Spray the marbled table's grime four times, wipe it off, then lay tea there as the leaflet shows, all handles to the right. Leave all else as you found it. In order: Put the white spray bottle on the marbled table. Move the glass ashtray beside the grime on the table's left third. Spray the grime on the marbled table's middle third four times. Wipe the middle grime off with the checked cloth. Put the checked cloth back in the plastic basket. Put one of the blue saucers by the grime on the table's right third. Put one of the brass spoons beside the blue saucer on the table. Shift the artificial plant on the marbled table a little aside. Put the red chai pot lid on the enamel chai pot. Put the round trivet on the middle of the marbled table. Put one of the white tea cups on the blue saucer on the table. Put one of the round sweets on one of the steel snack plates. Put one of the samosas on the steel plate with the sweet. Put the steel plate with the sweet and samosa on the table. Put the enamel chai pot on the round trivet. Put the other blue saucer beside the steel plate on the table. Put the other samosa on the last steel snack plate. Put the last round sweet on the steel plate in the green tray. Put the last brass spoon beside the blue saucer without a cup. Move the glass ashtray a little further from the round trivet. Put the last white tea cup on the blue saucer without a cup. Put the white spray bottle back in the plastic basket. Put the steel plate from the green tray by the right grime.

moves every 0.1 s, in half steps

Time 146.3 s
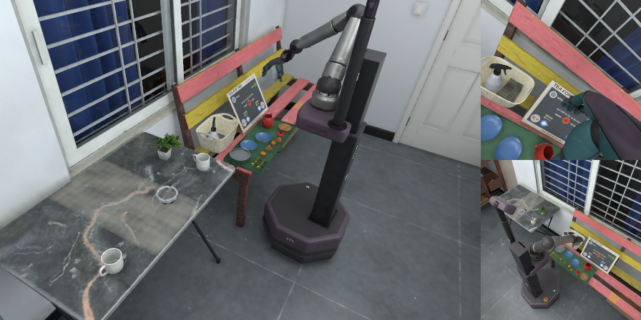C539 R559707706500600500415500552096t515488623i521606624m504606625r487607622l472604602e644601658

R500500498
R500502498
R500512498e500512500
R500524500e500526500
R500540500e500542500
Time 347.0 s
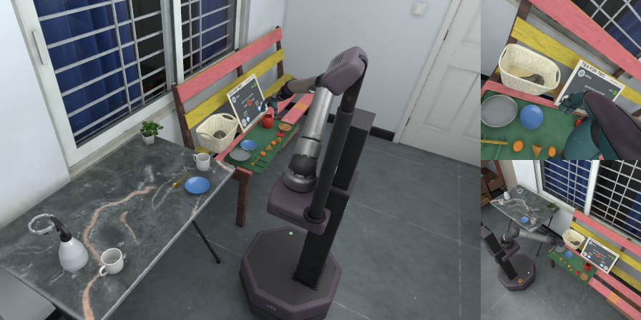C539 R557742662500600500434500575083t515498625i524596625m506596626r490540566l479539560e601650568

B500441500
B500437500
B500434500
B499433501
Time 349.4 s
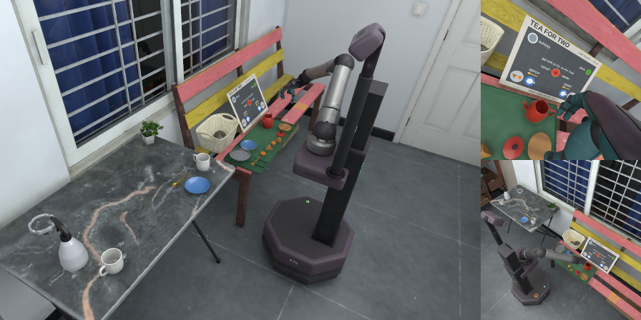C539 R591755726499600499433500575056t515510625i524581625m506581626r490540566l479539560e637654638

R496632491t500510500i500489500m500489500
R498634491t500510500i500495500m500495500
R498634491502498498500t500499500
R496634491t500506499i499494499m500494499r500500499l500500499
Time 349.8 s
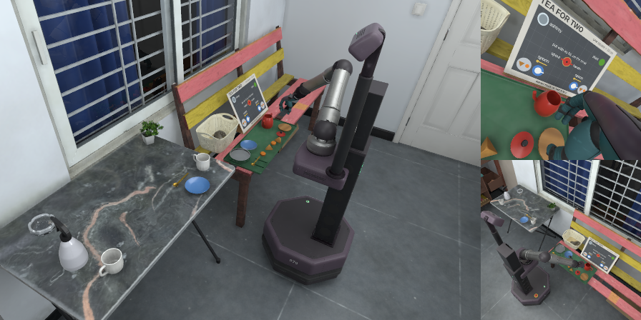C539 R591776725500600500433500574041t515518625i524573625m506574626r490540566l479539560e640664647

R496628491t500501500i500498500m500498500r499500500l501500500
R495612493t501511498i500495499m500495498r500500499l500500499
R497588493t500502500i500502500m500501500r500500501l500500501
R499554496i500502500
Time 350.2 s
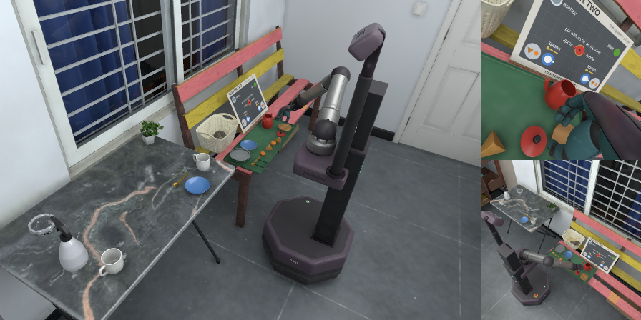C539 R590794724500600500433500574030t516524624i523570625m506570625r490540566l478539559e643676654

hold
hold
R500502498
hold
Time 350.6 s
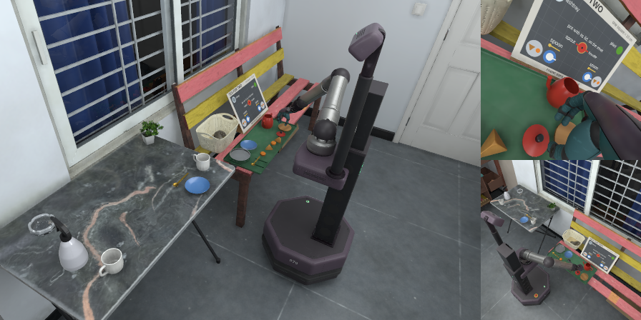C539 R590796724500600500433500574033t515523624i524571625m506571625r490540566l478539560e643679655

hold
R500524498
R500550498
R500576498
R500584498
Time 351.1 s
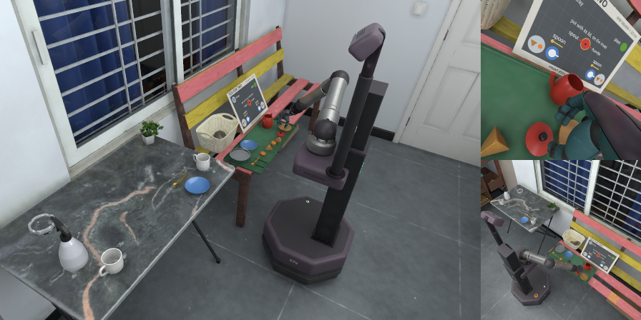C539 R590800724500600500433500574033t515523624i524572625m506571625r490540566l478539560e644684658

R498576498
R498560498
R500536498
R500518498
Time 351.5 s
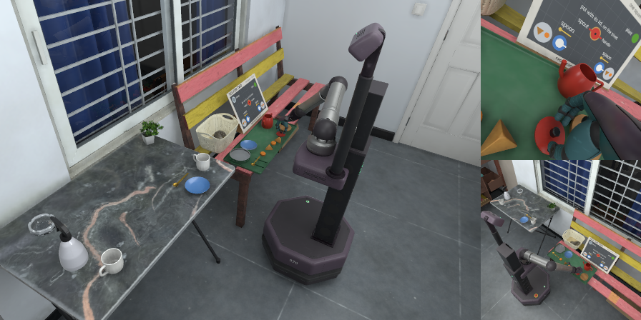C539 R590813724500600500433500574033t515523624i524572625m506571625r490540566l478539560e645693661

hold
hold
hold
hold
Rt500505500i500496500m500495500
